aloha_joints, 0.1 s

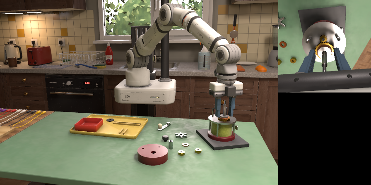R joints -39 50 70 0 60 20, 580 424 114, 0 0 -100, -33 94 0, 42. Torso joints 535. Base. Camera 1568 271 438, -96 -17 -24, -17 99 -2
[-0.685, 0.881, 1.219, 0.000, 1.043, 0.345, 0.38, 0.535, 0.000, 0.000, 0.000]

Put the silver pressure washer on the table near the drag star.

[-0.685, 0.882, 1.218, 0.000, 1.043, 0.344, 0.02, 0.535, 0.000, 0.000, 0.000]
